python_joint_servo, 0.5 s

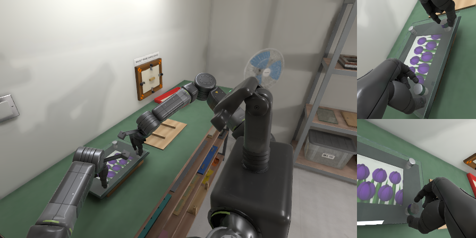R joints 126 22 -112 103 76 -82 105, 536 -86 78, -1 0 -100, 91 -42 -1, 19, tips 14 23 124, 15 71 126, 7 43 72, -10 41 63, -22 39 56. L joints 111 45 -95 105 86 -58 23, 533 114 77, 0 1 -100, -76 65 1, 19, tips 14 -23 124, 15 -71 125, 6 -43 72, -10 -41 64, -22 -39 57. Torso joints 197. Base. Camera 43 441 652, 41 -76 -50, -88 -48 1
right.servo_j([2.198, 0.390, -1.960, 1.802, 1.334, -1.436, 1.838])
right.gripper.move(0.019)
right.move_thumb(0.014, 0.023, 0.124)
right.move_index(0.015, 0.071, 0.126)
right.move_middle(0.007, 0.043, 0.072)
right.move_ring(-0.010, 0.041, 0.063)
right.move_little(-0.022, 0.039, 0.056)
left.servo_j([1.930, 0.787, -1.650, 1.829, 1.498, -1.004, 0.395])
left.gripper.move(0.019)
left.move_thumb(0.014, -0.023, 0.124)
left.move_index(0.015, -0.071, 0.125)
left.move_middle(0.006, -0.043, 0.072)
left.move_ring(-0.010, -0.041, 0.064)
left.move_little(-0.022, -0.039, 0.057)
torso.move(0.197)
base.move(0.000, 0.000, 0.000)

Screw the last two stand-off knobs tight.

right.servo_j([2.115, 0.663, -1.892, 1.860, 1.384, -0.943, 0.851])
right.move_index(0.015, 0.070, 0.126)
right.move_middle(0.007, 0.043, 0.074)
right.move_ring(-0.010, 0.041, 0.066)
right.move_little(-0.021, 0.039, 0.059)
left.servo_j([2.038, 0.589, -1.772, 1.900, 1.177, -1.431, 1.552])
left.move_thumb(0.015, -0.023, 0.124)
left.move_middle(0.006, -0.044, 0.074)
left.move_ring(-0.010, -0.041, 0.066)
left.move_little(-0.021, -0.039, 0.060)
torso.move(0.199)
